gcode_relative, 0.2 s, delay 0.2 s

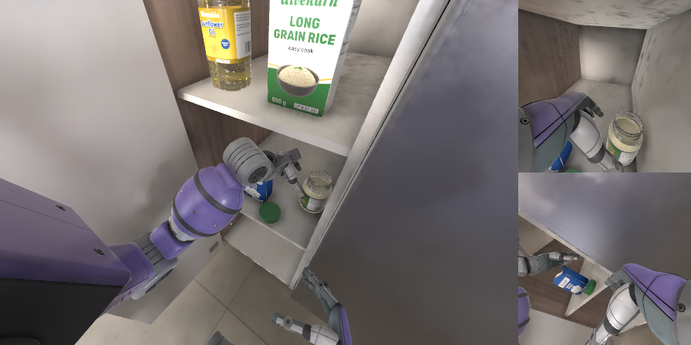R 350 30 62, 11 98 -16, 96 -14 -24, 96, tips 15 -12 123, 21 106 124, 4 106 125, -13 107 122. L 586 141 132, 28 -53 -80, -87 -49 2, 60, tips 15 4 125, 15 -97 126, 6 -44 74, -10 -40 66. Camera 238 45 508, 59 39 -71, 55 -83 0

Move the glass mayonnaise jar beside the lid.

T2 G91 G1 X14.5 Y-11.1 Z8.0 A-4.2 B-2.1 C-6.5 S59.7
